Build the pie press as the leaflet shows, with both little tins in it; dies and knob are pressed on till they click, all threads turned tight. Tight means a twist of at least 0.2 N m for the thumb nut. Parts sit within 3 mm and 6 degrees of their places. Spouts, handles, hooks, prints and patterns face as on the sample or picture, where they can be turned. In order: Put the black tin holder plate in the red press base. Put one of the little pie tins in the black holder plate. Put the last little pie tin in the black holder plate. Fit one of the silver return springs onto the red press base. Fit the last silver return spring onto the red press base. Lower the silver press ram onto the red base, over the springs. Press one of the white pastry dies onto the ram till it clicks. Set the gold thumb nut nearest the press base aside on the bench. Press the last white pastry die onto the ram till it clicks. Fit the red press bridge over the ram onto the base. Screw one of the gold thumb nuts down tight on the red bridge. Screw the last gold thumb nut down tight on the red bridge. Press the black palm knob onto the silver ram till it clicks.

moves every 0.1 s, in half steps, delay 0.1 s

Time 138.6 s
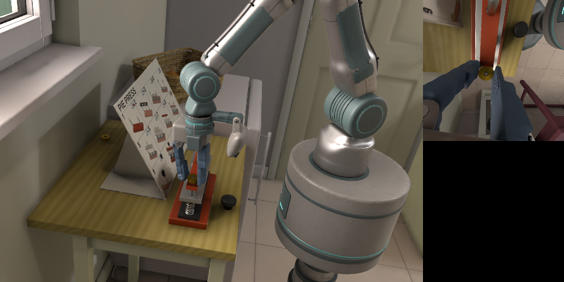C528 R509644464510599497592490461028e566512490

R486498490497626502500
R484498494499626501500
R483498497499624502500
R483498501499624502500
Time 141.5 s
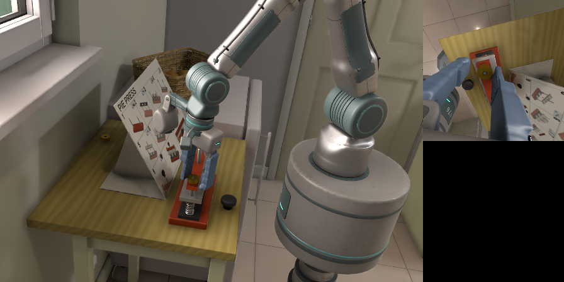C528 R502644467492600506416490553046e568511490

R493496479500378500500
R502496479500374502500
R509498480500374502500
R513498481500374500500
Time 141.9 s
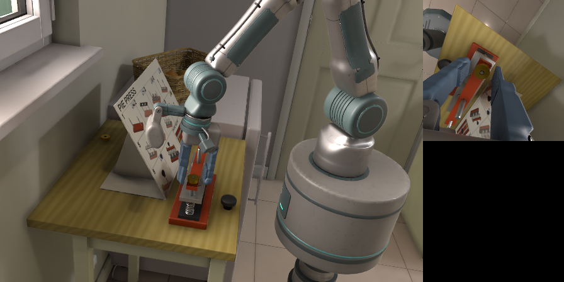C528 R500644463491600498404491475046e568511490

R518498482500374500500
R522498487500374500500
R527496492500374500500
R528496498500374500500
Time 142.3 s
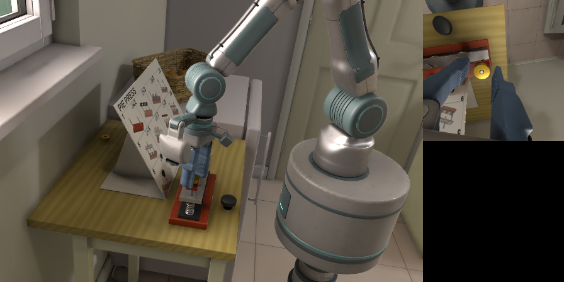C528 R503644460496600492458491410046e568511490

R527498503500374500500
R526498508502374500500
R523498514502374500500
R520498519500374500500
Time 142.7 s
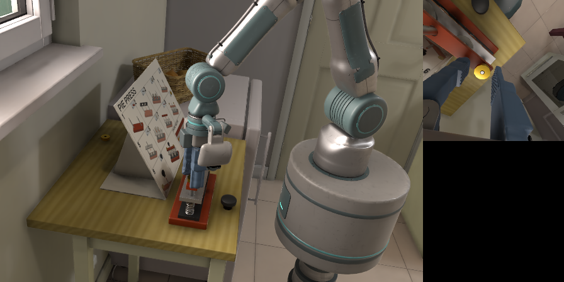C528 R508644460504600492544491411046e567511490

R515498523501374498500
R511498524503374500500
R508498525503374501500
R502496526502374500500
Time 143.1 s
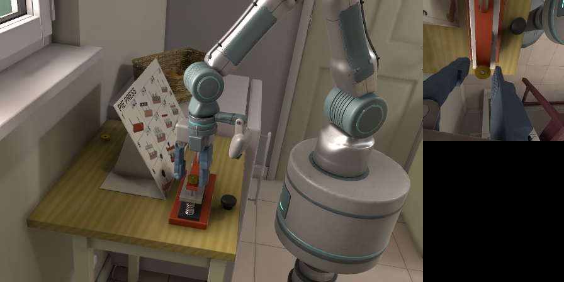C528 R511644464509600498597491477046e567511490

R494496526502376500500
R488498524502376500500
R486498520502374501500
R485498516502376501500
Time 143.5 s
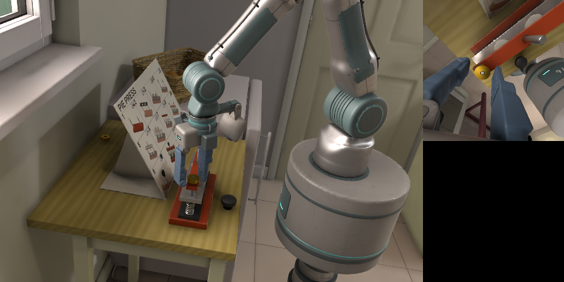C528 R510644468508600506579490560046e567511490

R484498508501390502500
R485498501500410500500
R490498493500438500500
R495498491500464500473
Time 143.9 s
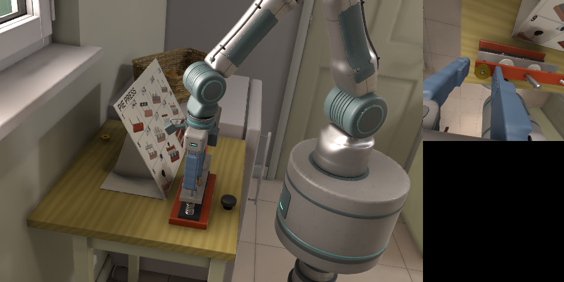C528 R506644470501600509514490599046e567511490

R500498494500484502500
hold
hold
hold
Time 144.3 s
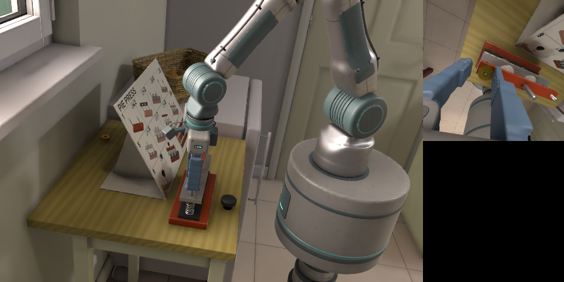C528 R505644469499600510497490599032e567512489

hold
R504498500500506500500
R508498500498538500500
R512498498498576500500
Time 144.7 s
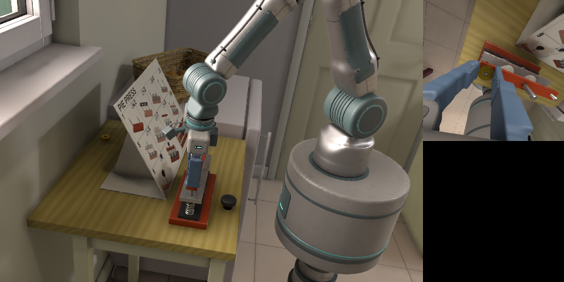C528 R505644469499599510498490599028e567512489

R516498497498606500500
R517498494498620498500
R516498491496624500500
R513498488496626501500
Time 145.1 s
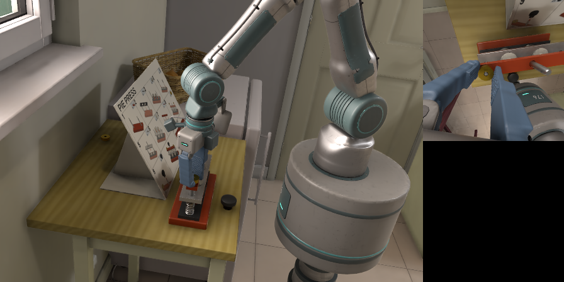C528 R508644468506599509560490580028e566512489

R509498487497626500500
R504498484497626501500
R500498484498624501500
R497498484496626502500
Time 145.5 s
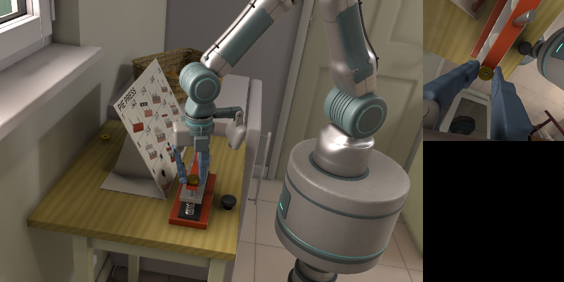C528 R509644465510599501599490504028e565512490

R493498485496626503500
R490498487498626501500
R486498490498624501500
R484498494499624501500
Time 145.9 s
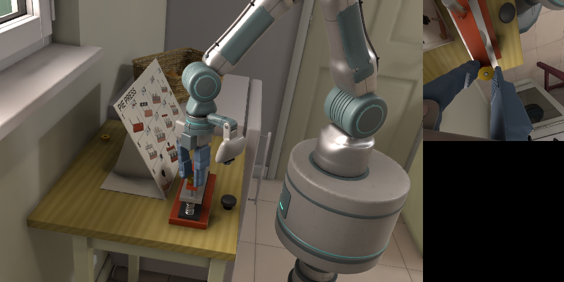C528 R508644462507600493566490425028e566512491

R483498497499624502500
R483496501498626501500
R484496505498626502500
R483496509498624502500
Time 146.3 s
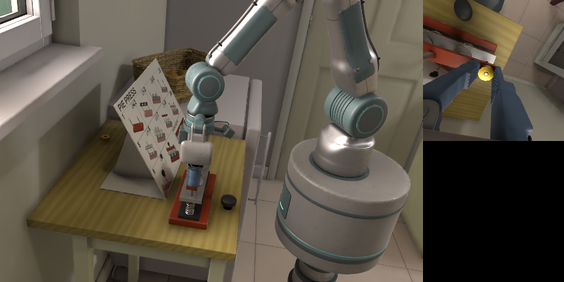C528 R505644461499600491484491402028e567511491

R485496512499624503500
R488496515498624501500
R492496517499626501500
R496496519499626502500
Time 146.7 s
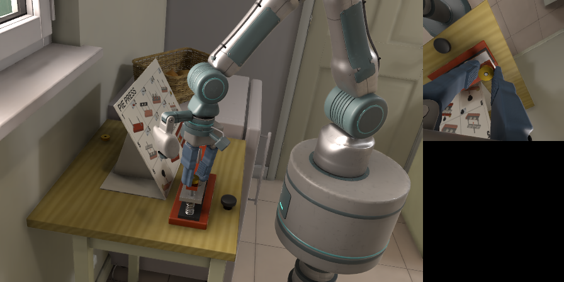C528 R502644463493600496414491450028e568511491

R500498519499626502500
R504498518500622502500
R508498515500606502500
R508498512501586502500
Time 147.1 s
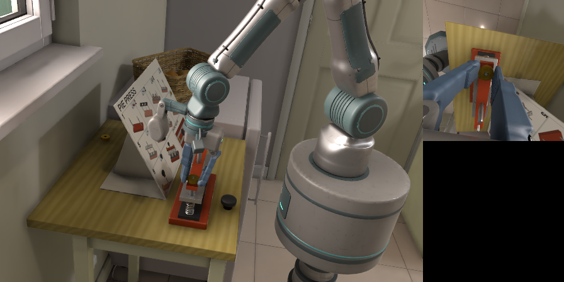C528 R502644466492600503406491534028e568511490

R507498508499550503500
R504498505500520503500
hold
hold
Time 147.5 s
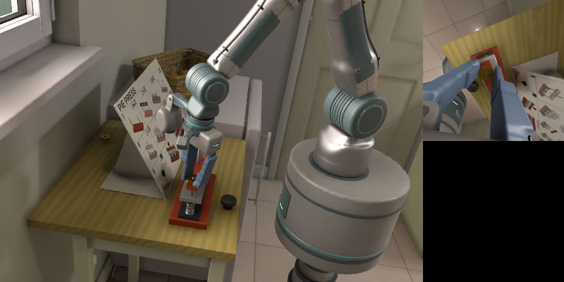C528 R503644467493600506428491568028e568511490

R503498503501498501518
hold
hold
hold
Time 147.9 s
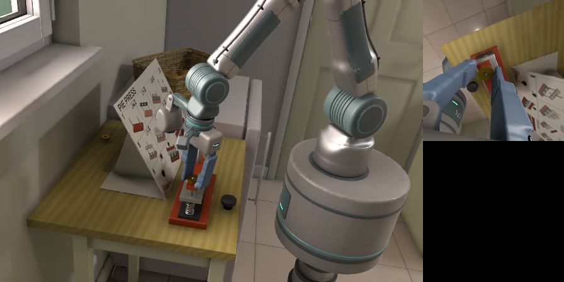C528 R503644467493600506427491568044e568511490

R503496500500496500500
R496496501500474500500
R489496499500446500500
R485496494501414502500
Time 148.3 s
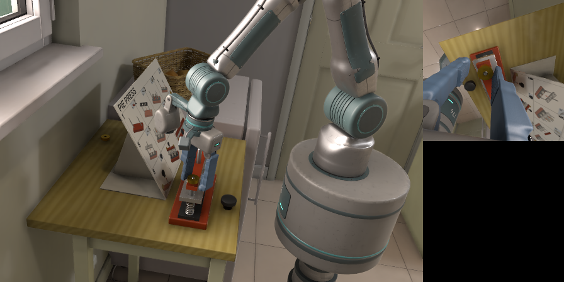C528 R502644467492600506420490559046e568511490

R487496487501394502500
R494496481500386500500
R502496479500384500500
R508498480500382502500
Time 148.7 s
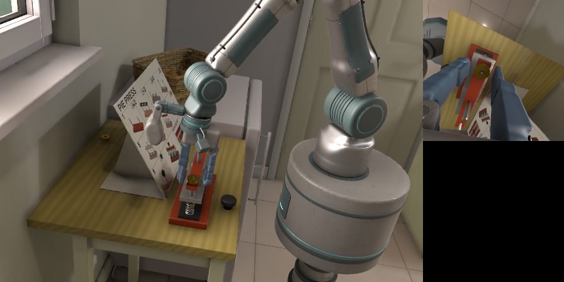C528 R500644464491600499401491490046e567511490

R512496480500382502500
R516496483500382500500
R519498487500384500500
R522498491500384500500
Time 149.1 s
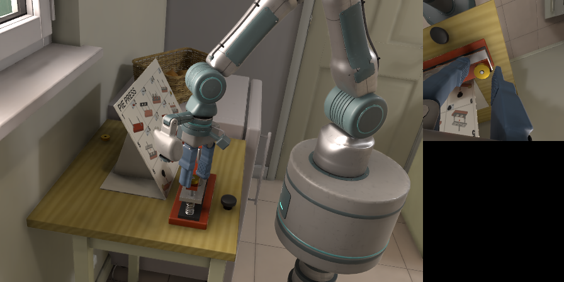C528 R502644460494600493440491420046e568511490

R525498495500382500500
R525498500502382499500
R525498505502382500500
R523498510500382500500
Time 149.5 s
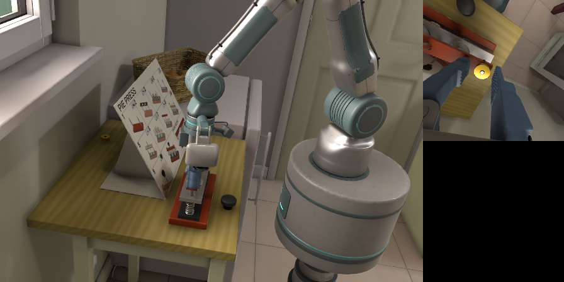C528 R506644459501600491518491402046e567511490

R523498513500382500500
R520498518500384500500
R516496519503386500500
R506496521503396500500
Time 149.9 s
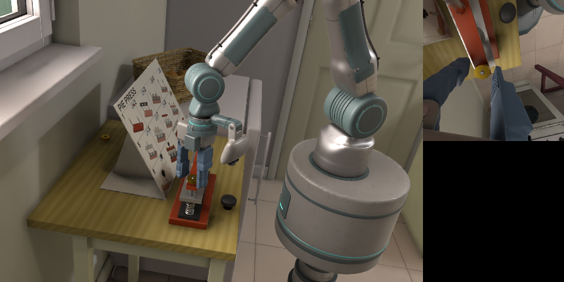C528 R510644462508600495584491446046e567511490

R501498520500412500500
R496500514500438500500
R493500509500462500473
R494498504502482500500
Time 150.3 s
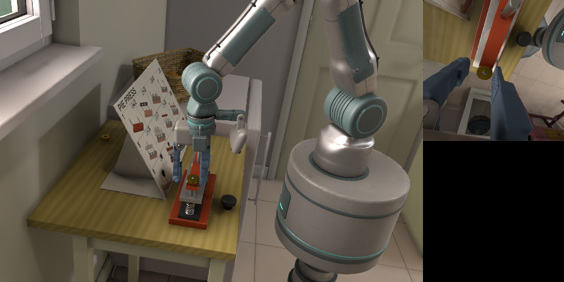C528 R510644465509600500600491499046e566512490

hold
hold
hold
hold
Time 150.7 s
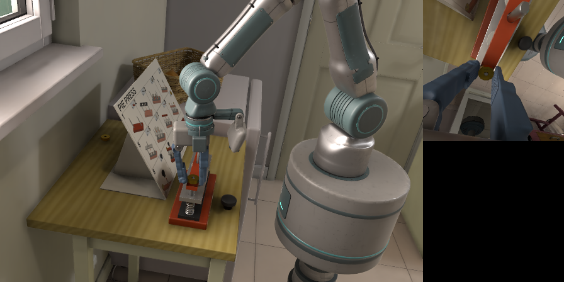C528 R509644465510599501599490504028e565512490

R500498500498508502500
R500498496498540502500
R498498492498576502500
R495498488500602502500
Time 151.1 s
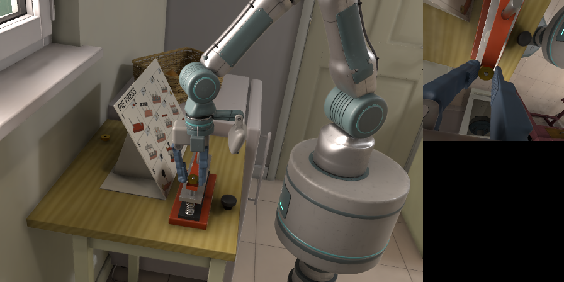C528 R509644464510599499599490486028e565512490

R493498487498612502500
R491498489499616503500
R489498491498616501500
R487498493499616501500
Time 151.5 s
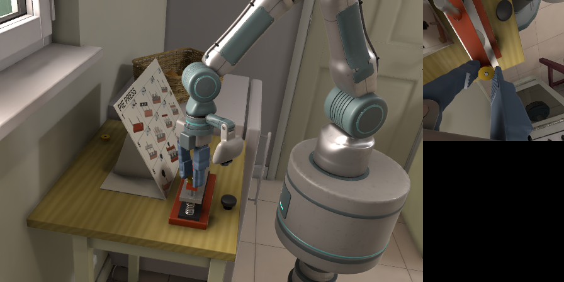C528 R508644462507600493561490421028e566512491

R486496496499616502500
R485496501499616502500
R485496504498614502500
R486496507498614502500
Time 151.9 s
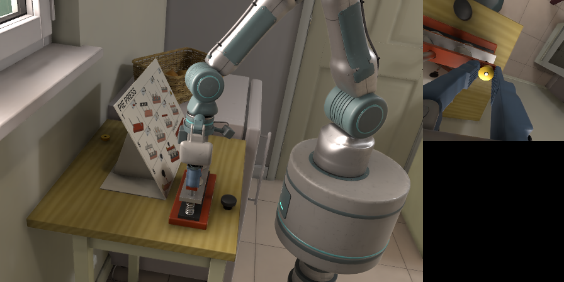C528 R505645461499600491485491402028e567511491

R486496510499614502500
R490496511498616501500
R492496513498614501500
R495496514499604502500
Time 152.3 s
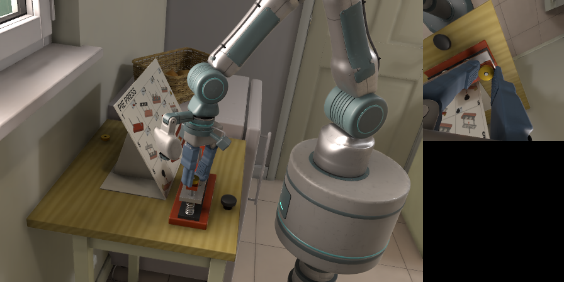C528 R503645463493600495418491443028e568511491

R498496515499592502500
R500496513499578502500
R502496511500566502500
R501496510498554502500
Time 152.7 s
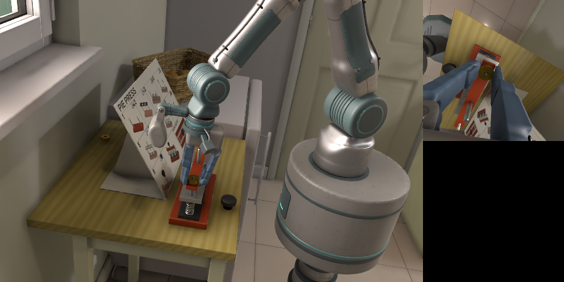C528 R502645465491600501400491501028e568511490

R502496508498544502500
R503498506500536502500
R503498503500528500490
R501498502500518500500
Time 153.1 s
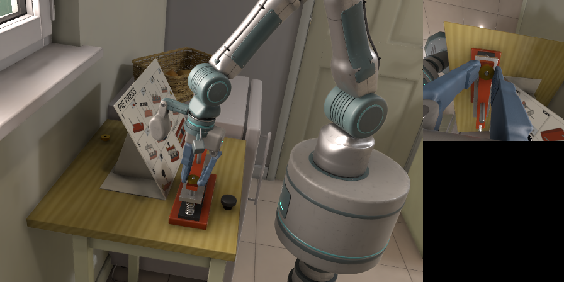C528 R502645466491600503405490529027e568511490

R501498502
hold
hold
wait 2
R501498502500516500500
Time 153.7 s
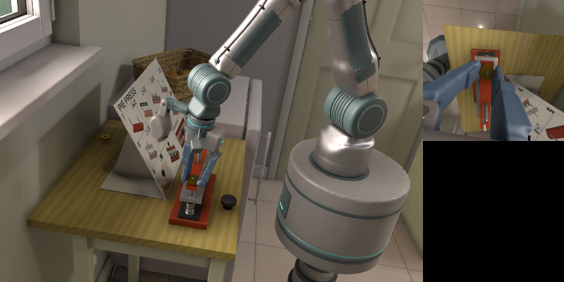C528 R502645466491600504406490533026e568511490

R501498504498530501500
R502498506498538501500
R502498505498536501500
R502498504500524500500
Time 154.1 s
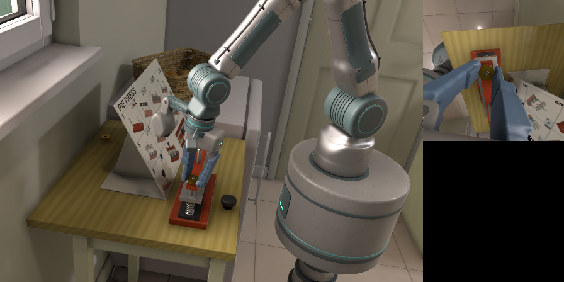C528 R502645467492600505413490549026e568511490

hold
hold
R501498502499506503514
hold
hold
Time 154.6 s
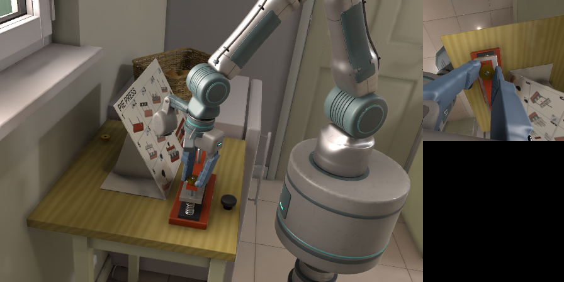C528 R503645467492600505416491553026e568511490

hold
R504496502500502500500
R499496506
R494496506
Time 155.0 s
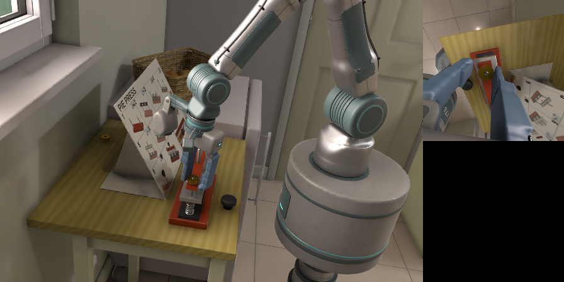C528 R502645467492600505417490555041e568511490

hold
hold
hold
R502474503
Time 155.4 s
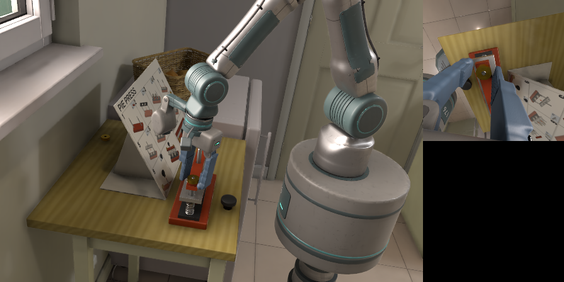C528 R501644467492600505417490555041e568511490

R501450509500498500500
R494426530498492501500
R485418558499482503500
R473422588499470503500
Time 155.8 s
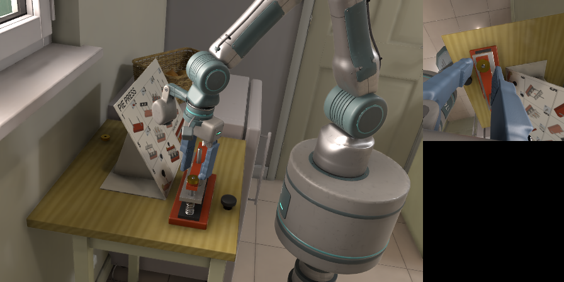C528 R501636470492600505416490553041e573508493

R468432609500462504500
R467442622500458504500
R467448626500454504500
R466454629501452504500
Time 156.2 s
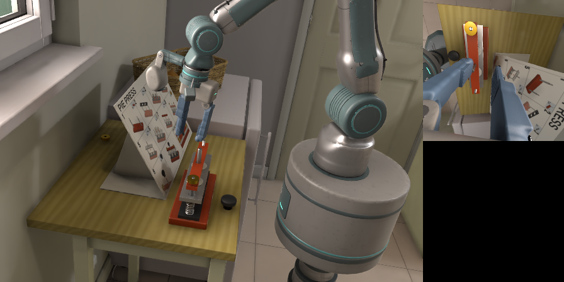C528 R494622490488599501406488532041e580505503

R465458629503450503500
R464460628504450501500
R463462628504448502500
R459464627504448500500
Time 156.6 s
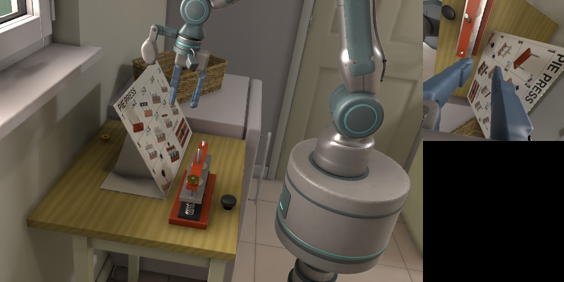C528 R487614515487599496401487498041e580505510

R455464627504446501500
R450466624504448501500
R445468623506448502500
R441470621506450502500
